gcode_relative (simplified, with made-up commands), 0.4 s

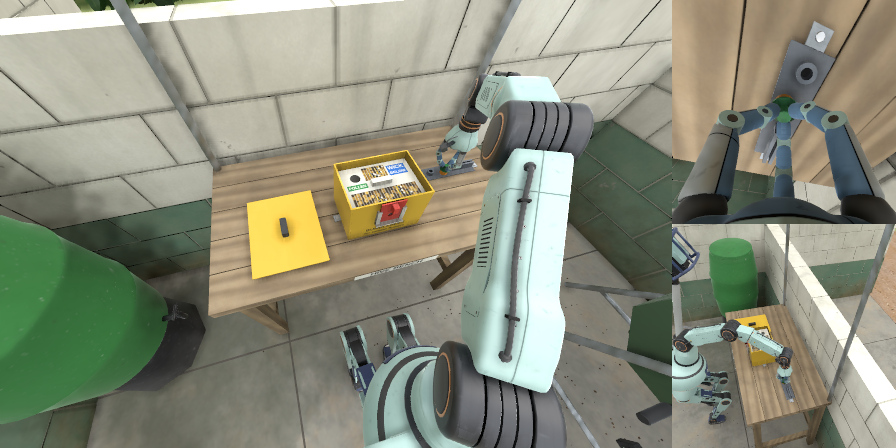R 536 -343 44, 0 0 -100, 99 -17 0, 12, tips 0 -14 147, 12 7 147, -12 7 146. Base. Camera 51 192 602, 52 -14 -84, -25 -97 0

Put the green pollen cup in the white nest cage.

G91 G1 X-0.2 Y4.9 Z55.1 A-1.2 B-1.5 C0.0 S0.2
